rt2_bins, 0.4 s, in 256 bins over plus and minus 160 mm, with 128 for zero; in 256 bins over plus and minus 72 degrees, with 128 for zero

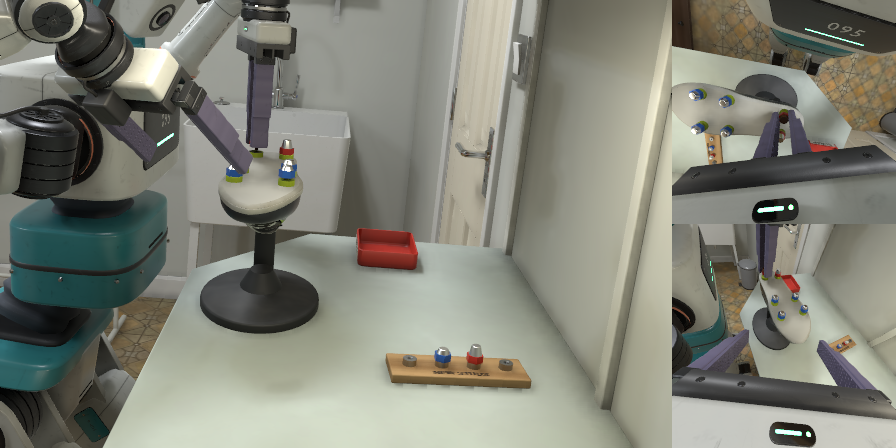R 256 -299 249, 38 67 -64, 89 -44 7, 128. L 295 -49 228, 0 0 -100, -37 93 0, 17. Base. Camera 461 -1227 450, -3 96 -28, 100 6 8

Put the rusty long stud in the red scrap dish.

0 128 128 128 128 128 128 0 142 138 141 127 123 114 233 128 128 128
